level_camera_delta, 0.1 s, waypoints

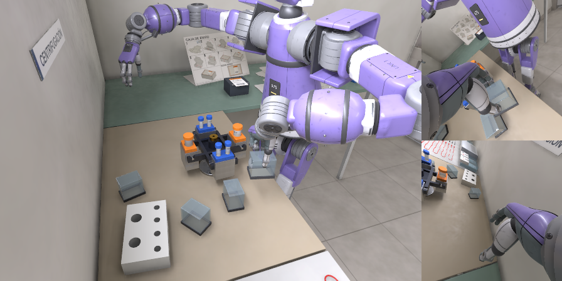R -316 404 1045, 0 100 0, -27 0 -96, 81, tips 15 -1 125, 24 95 126, 6 95 125, -10 40 66. L 155 490 632, 0 100 -3, 8 -3 -100, 43, tips 15 -15 124, 24 -73 125, 7 -73 125, -10 -40 61. Base. Camera 657, 0 56 83, 100 0 0

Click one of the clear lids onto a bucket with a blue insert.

R500500500t500500500i500500500m500500500r500500499 L461423553499494499486t502472494i499513497m499515495r500499495 B499500500
